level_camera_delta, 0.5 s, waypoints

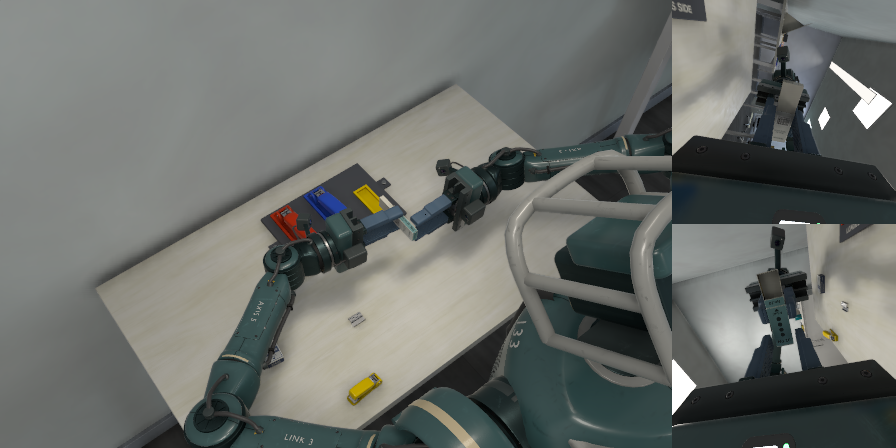R 129 978 694, -81 1 -59, 0 100 1, 32. L 88 978 708, 88 0 47, 0 -100 1, 24. Base. Camera 1124, -1 81 58, 100 1 0

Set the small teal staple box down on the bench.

R491500494500500500491 L500500500500500500499 B500500500
